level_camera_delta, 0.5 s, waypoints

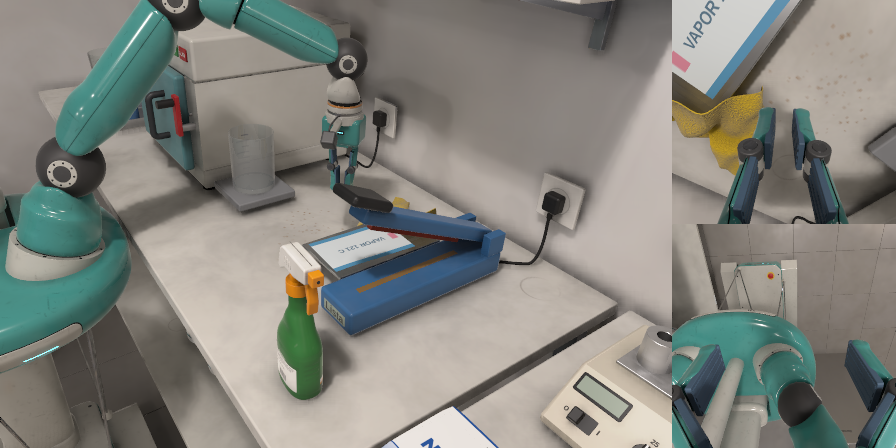R -595 231 423, 0 100 0, -83 0 -55, 96. L 22 467 953, -1 100 -1, -94 0 33, 14. Camera 596, 1 51 86, 100 -2 0

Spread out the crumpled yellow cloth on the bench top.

R500500500500500500500 L556544538501513499497
